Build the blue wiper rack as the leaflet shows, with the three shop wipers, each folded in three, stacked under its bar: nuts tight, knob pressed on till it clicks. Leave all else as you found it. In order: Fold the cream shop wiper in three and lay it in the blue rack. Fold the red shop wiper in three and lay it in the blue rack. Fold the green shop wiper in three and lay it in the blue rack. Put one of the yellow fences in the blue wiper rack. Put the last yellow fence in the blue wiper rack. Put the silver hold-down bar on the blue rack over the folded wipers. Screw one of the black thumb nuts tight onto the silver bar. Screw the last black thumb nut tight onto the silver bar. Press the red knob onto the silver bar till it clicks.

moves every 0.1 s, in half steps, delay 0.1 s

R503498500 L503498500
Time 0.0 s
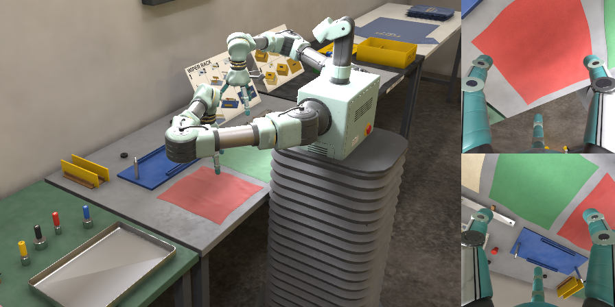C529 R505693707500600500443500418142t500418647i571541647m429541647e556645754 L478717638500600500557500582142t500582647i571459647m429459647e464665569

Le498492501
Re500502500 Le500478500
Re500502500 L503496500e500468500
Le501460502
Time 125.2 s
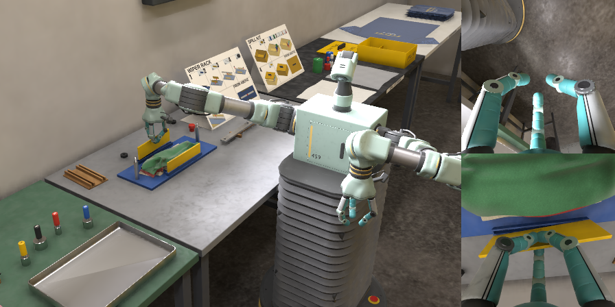C529 R421732707497600500405497469001t500493646i506501645m491507647e467664654 L586714546500600500583500444031t500523647i520488647m479488646e653670535

R504498502
hold
hold
hold
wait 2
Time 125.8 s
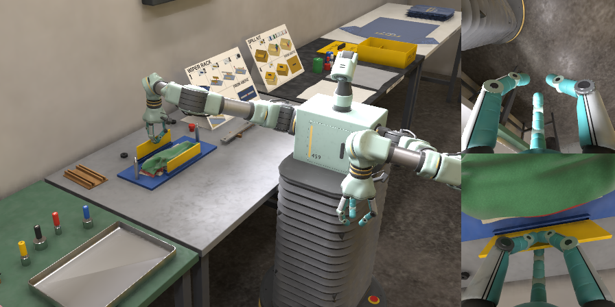C529 R421732707496600500404496474001t500493646i506501645m491507647e466665653 L586714546500600500583500444031t500523647i520488647m479488646e653670535

hold
R506498501
R506500501501502502500
R503504500
R503506500
R503510500e499506498
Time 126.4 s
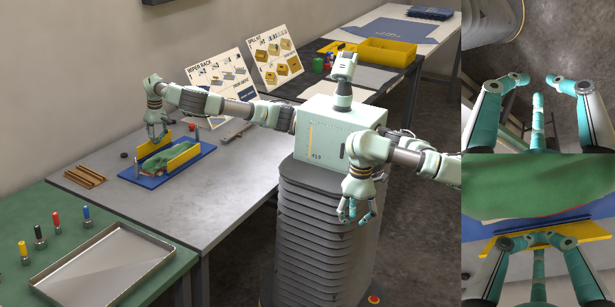C529 R422733707496600500403496474001t500493646i506501645m491507647e466666652 L586714546500600500583500444031t500523647i520488647m479488646e653670535

R503512500e499506498
R501516502
R502520503
R505516504
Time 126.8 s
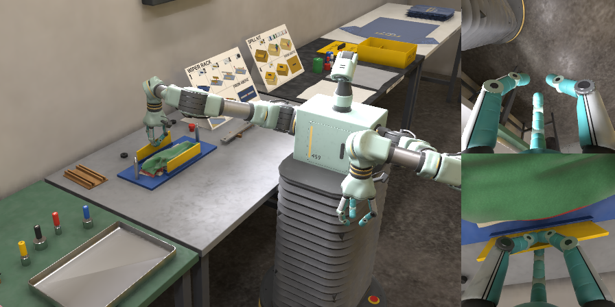C529 R421736707496600500403496474001t500493645i507501645m491507646e466667652 L586714545500600500583500444031t500523647i520488647m479488646e653670535

hold
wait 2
Rt500511494i485493491m515490491
R501500502t500501500i499500500m501500500
Rt500498500i501501500m499501500
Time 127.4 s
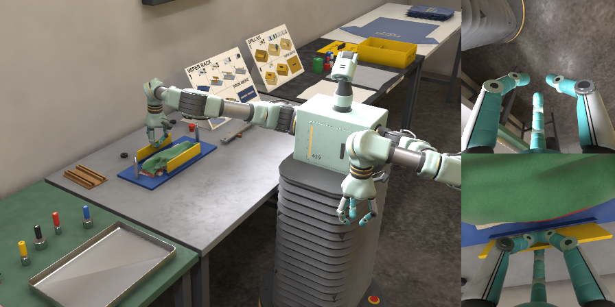C529 R422737707496600500403496474001t500493646i507501645m491508647e466668652 L586714545500600500583500444031t500523647i520488647m479488646e653670535

R501498502t500497500i502501500m498501500
Rt500497499i503502499m497501499
Rt500492500i508505500m493502499
Rt500491500i510508501m491502499
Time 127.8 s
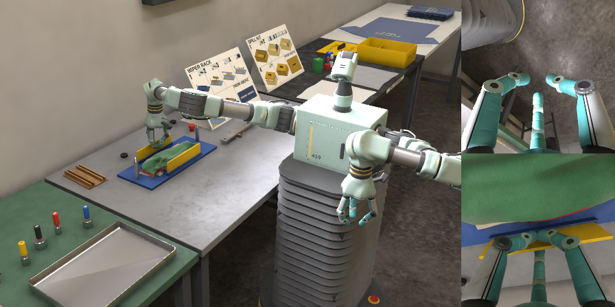C529 R422738708496600500403496474007t500490646i509502645m488510647e466668652 L586714546500600500583500444031t500523647i520488647m479488646e653670535

Ri508507501m494501500
Ri504504501m499500500
R503492500i501502501
R503464500m501499500
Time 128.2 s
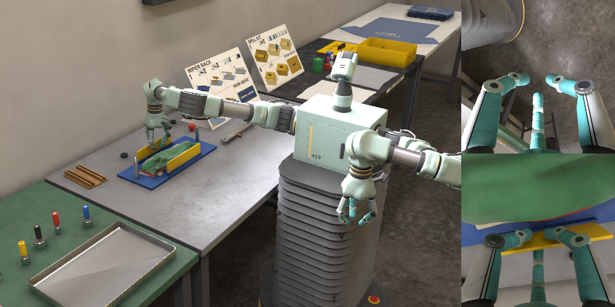C529 R422738707496600500403496474024t500481646i518509646m481511646e466668652 L586714546500600500583500444031t500523647i520488647m479488646e653670535

R503432500
R503408500
R504408502
R504436502
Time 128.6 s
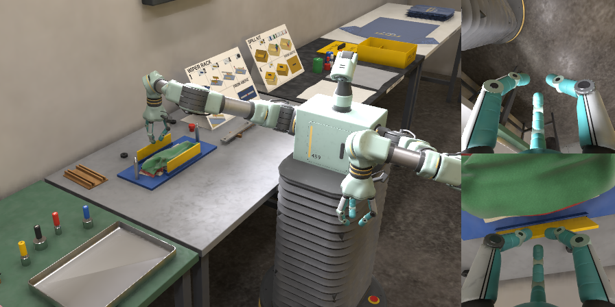C529 R422728707496600500403496474024t500481646i518510647m482510646e468662653 L586714546500600500583500444031t500523647i520488647m479488646e653670535

hold
R500492500
hold
hold
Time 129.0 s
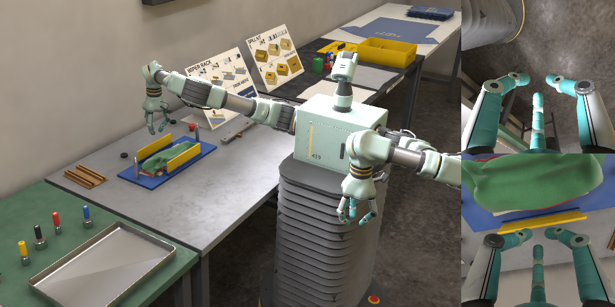C529 R422720707496600500403496474024t500481646i518510647m482510646e469658654 L586714546500600500583500444031t500523647i520488647m479488646e653670535

Rt500499501
Rt500490504i507504503m493504504
Rt500474506i524514505m475514506
Rt500454503i540523503m461523503
Rt500451498i543525498m456525498
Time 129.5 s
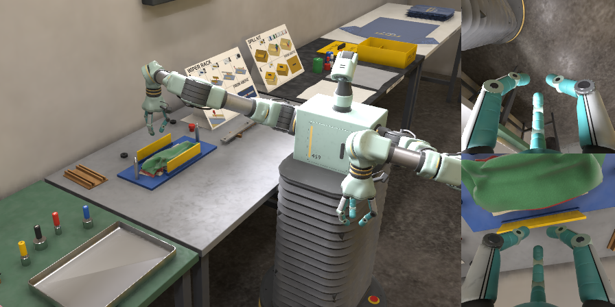C529 R422720707496600500403496474041t500471650i525514650m475514650e469658654 L586714546500600500583500444031t500523647i520488647m479488646e653670535

Rt500463495i534520495m466519495
Rt500480495i519511495m481511495
Rt500491497
hold
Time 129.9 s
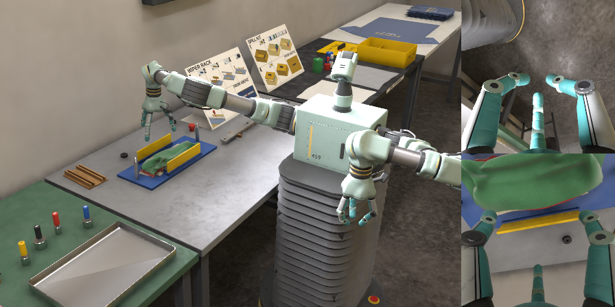C529 R422720707496600500403496474142t500421648i568539648m431539648e469658654 L586714546500600500583500444031t500523647i520488647m479488646e653670535

hold
R509474506500516500500t500506500i497498499m503498499e506488501
R519456513499532498500t500514501i490494500m510494500
R544456530497550500500t500513500
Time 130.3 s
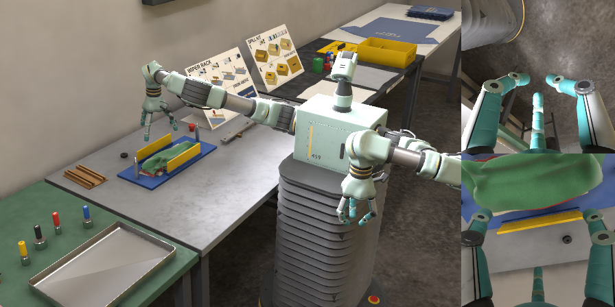C529 R422720708496600500403496477142t500418647i570540647m430540647e469657654 L586714546500600500583500444031t500523647i520488647m479488646e653670535

R570476548497560500500t500510500i490495500m510495500
R587492563497566500500t500506499i491495499m509495499
R594496568497568500500t500505500i491495500m509495500
R595498569499568498500t500505500i490494500m510494500e491504519
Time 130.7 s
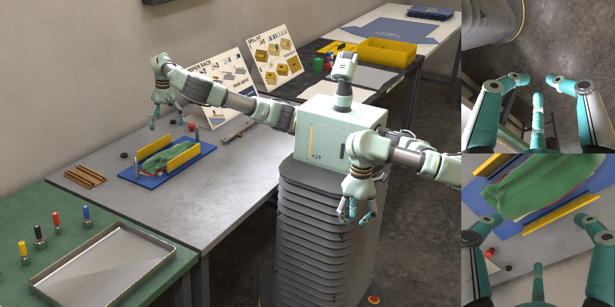C529 R432714715496600500401496512117t500433647i557533647m443533647e470655655 L586714546500600500583500444031t500523647i520488647m479488646e653670535

R594498568499568498500t500506500i490494500m510494500
R594498568498568497500t500507500i490494500m510494500
R595496567496568498500t500508500i490494500m510494500
R597498568499568498500t500508500i490494497m510494497
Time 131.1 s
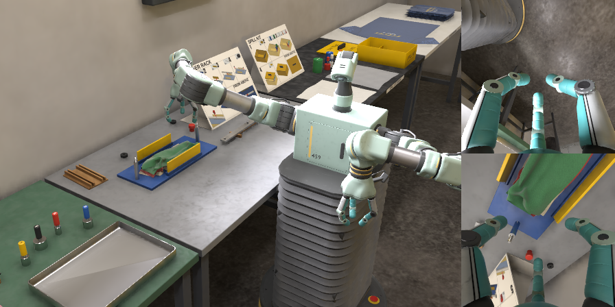C529 R449714727497600500415497553094t500440647i546527647m454526647e468656660 L586714546500600500583500444031t500523647i520488647m479488646e653670535

R595498569499568498500t500508500i490494493m510494493
R595498569499568498500t500508500i490494489m510494489e484512563
R594498568499568498500t500509499i489494489m510494489e487508571
R595498567499568498500t500512493i490494492m510494492
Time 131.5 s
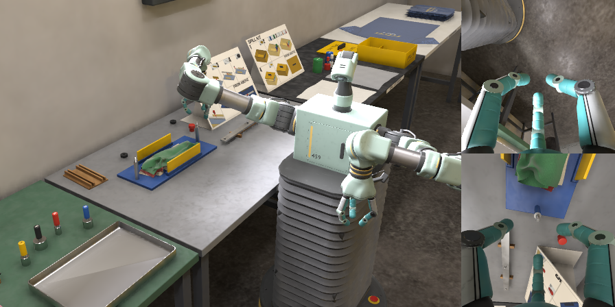C529 R467714740497600500445499584068t500450647i533519640m467519640e465658671 L586714546500600500583500444031t500523647i520488647m479488646e653670535

R594498568499568498500t500512490i491495496m510495496
R594498568499568498500t500512487i492495498m508495498
R594498568499568498500t500511491i495497499m505497499
R597498568499568498500t500509495i495497500m504497500
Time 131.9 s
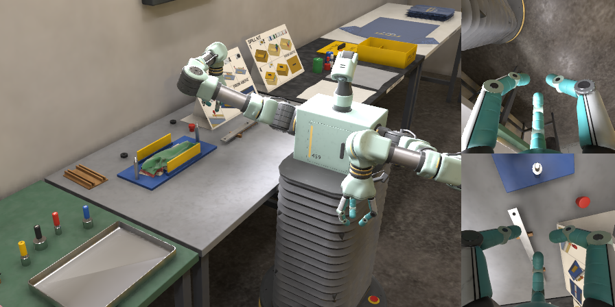C529 R484714752498600500486500599041t500465637i522513633m478513633e463660687 L586714546500600500583500444031t500523647i520488647m479488646e653670535

R597498568499568498500t500507499i496498500m504498500
R595498567499568498500t500505500i496498500m504498500e516528607
R591500565500568497500t500505500e522532605
R582506559502568499500t500507500
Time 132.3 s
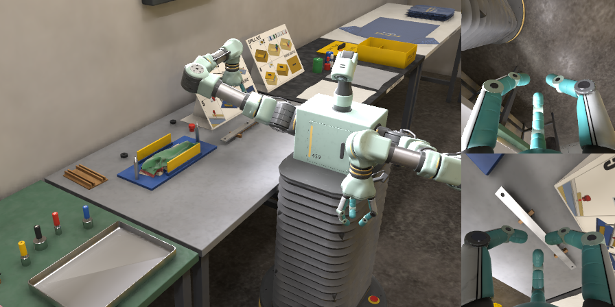C529 R499714763499600499524501597028t500474633i517510633m482510633e465665708 L586714546500600500583500444031t500523647i520488647m479488646e653670535

R572516551502568499500t500505500
R557528540500568500500t500504500
R544538530499566498500t500501499i496498498m504498498
R529548519500562500500t500501500i500500501m501500500
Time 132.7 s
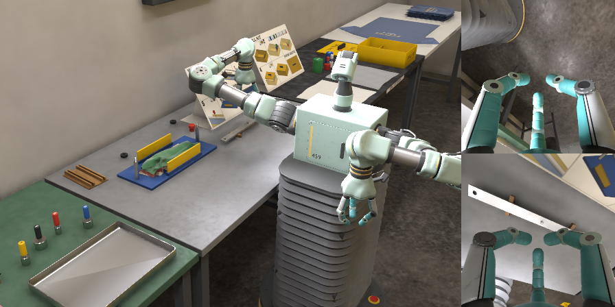C529 R513716774499600500563501577021t500481633i516509632m484509632e469674725 L586714546500600500583500444031t500523647i520488647m479488646e653670535

R515556511502556499500t500502498i497498498m503498498
R508564504502538499500t500501500i502501501m498501501
R503562500
R502542499t500500501i502501501
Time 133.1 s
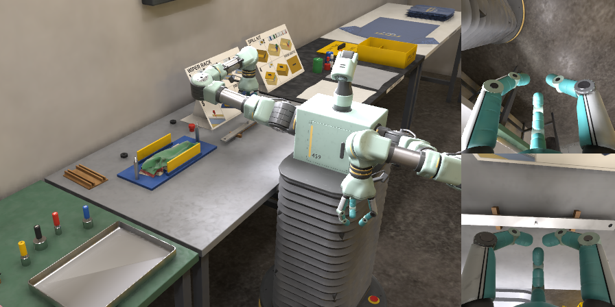C529 R517726777500600500588500548016t500482632i514508632m487508631e469683729 L586714546500600500583500444031t500523647i520488647m479488646e653670535

R503518500
hold
hold
hold
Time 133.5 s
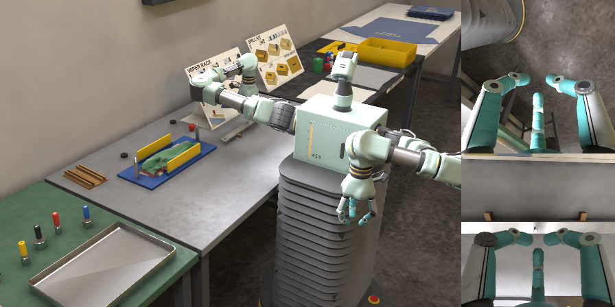C529 R517733777500600500590500544019t500483632i515509632m485509632e469684728 L586714546500600500583500444031t500523647i520488647m479488646e653670535

R502520496
R503542493i499500500m501499500
R503552493
R502546496
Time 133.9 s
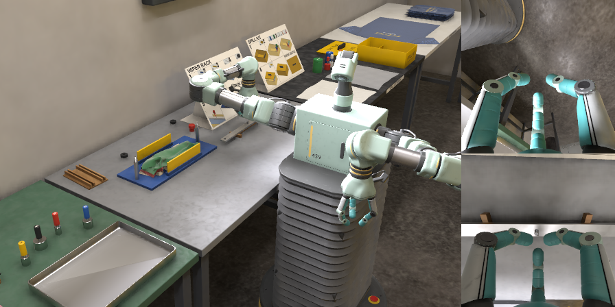C529 R517738776500600500590500545019t500483632i515509632m485509632e468684728 L586714546500600500583500444031t500523647i520488647m479488646e653670535

R503538498
R502532499
R503520500
hold
